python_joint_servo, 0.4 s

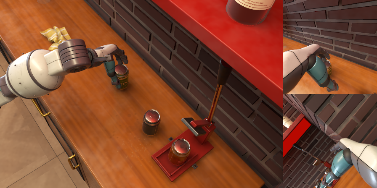R joints 44 31 9 143 34 -62 97, 655 -231 256, 62 78 -10, 79 -61 6, 119, tips 21 -14 152, 30 130 154, 6 130 155. L joints 94 39 -36 95 33 -94 80, 915 297 172, 31 -32 -90, -70 -71 1, 99, tips 21 2 153, 30 -117 155, 6 -118 155. Torso joints 361. Camera 554 -223 954, 38 42 -82, 79 -61 6
right.servo_j([0.768, 0.539, 0.165, 2.490, 0.588, -1.089, 1.692])
right.gripper.move(0.119)
right.move_thumb(0.021, -0.014, 0.152)
right.move_index(0.030, 0.130, 0.154)
right.move_middle(0.006, 0.130, 0.155)
left.servo_j([1.635, 0.683, -0.621, 1.653, 0.584, -1.632, 1.404])
left.gripper.move(0.099)
left.move_thumb(0.021, 0.002, 0.153)
left.move_index(0.030, -0.117, 0.155)
left.move_middle(0.006, -0.118, 0.155)
torso.move(0.361)

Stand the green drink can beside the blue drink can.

right.servo_j([0.770, 0.539, 0.164, 2.490, 0.587, -1.091, 1.694])
left.servo_j([1.613, 0.733, -0.596, 1.614, 0.574, -1.596, 1.392])
left.move_thumb(0.022, 0.002, 0.153)
